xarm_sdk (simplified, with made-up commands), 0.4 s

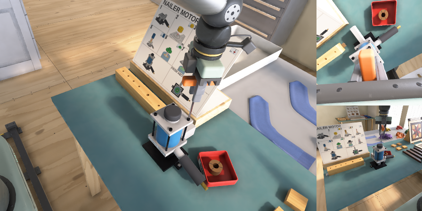R 568 -89 1097, 0 0 -100, -50 -87 0, 19. Camera 200 -342 1474, 49 51 -71, 78 -62 9
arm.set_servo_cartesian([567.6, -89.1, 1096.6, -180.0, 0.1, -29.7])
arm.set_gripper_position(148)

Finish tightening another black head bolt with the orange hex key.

arm.set_servo_cartesian([546.0, -89.4, 1124.7, -180.0, 0.1, -19.6])
arm.set_gripper_position(0)
